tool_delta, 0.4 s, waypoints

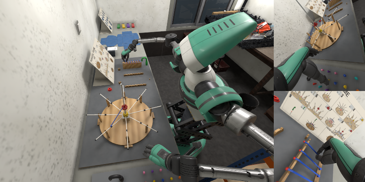R -135 759 1151, -5 100 0, -99 -5 -14, 0, tips 15 41 124, 16 55 125, 7 44 70, -10 40 62, -22 39 57. L 90 650 181, 0 100 -1, 68 -1 -73, 96, tips 15 12 123, 21 -106 124, 4 -106 125, -12 -107 122, -28 -104 102. Base. Camera 826, -1 73 69, 100 2 0

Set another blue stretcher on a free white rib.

R583522444499503476500t501505499i501495498m500500499r500501499l500501499 L500500500501499499500 B500500500
